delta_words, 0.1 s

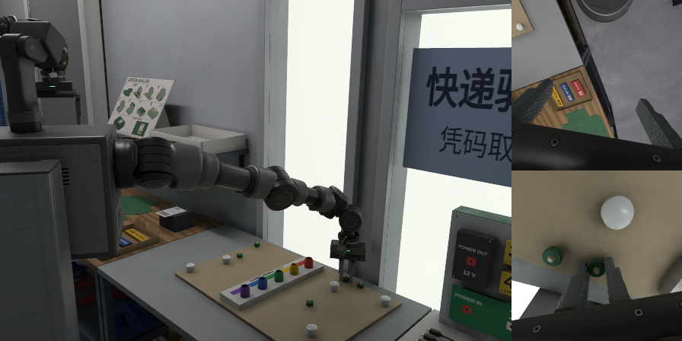R 301 705 1324, 0 100 0, -97 0 23, 22. L -598 197 1339, 0 100 0, -98 0 -19, 110. Base. Camera 737, 0 25 97, 100 0 0

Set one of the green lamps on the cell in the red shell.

R left 5 up 9 away 4 tipaway 0 close 4 L right 0 B500500500
